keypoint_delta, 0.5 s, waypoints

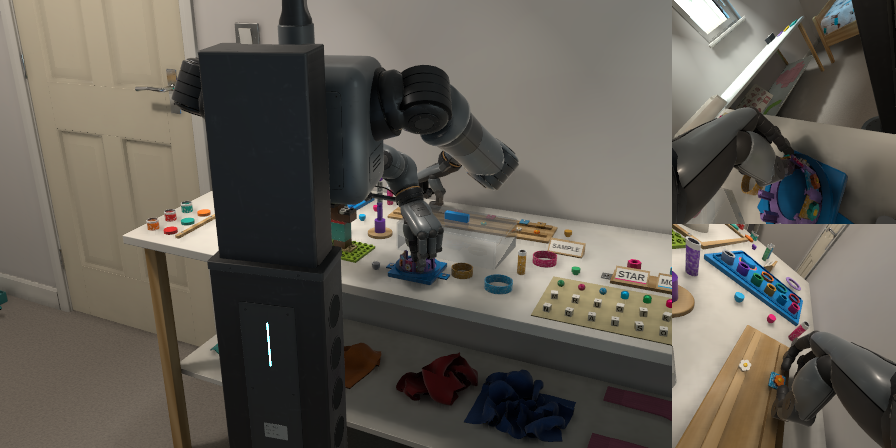R 223 708 1847, 0 100 0, -76 -1 65, 11, tips 18 27 107, 26 66 109, 6 44 75, -13 40 67. L 164 686 1436, 5 100 -8, -44 9 89, 0, tips 16 -35 123, 24 -55 125, 6 -45 64, -14 -43 56. Base. Camera 725, -1 38 93, 100 3 0

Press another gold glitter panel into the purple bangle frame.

R501503497495501505506501496t500503501i500493500m500499500r500500500 L500500500t503489497i499510496m500500500r500500501 B500500500
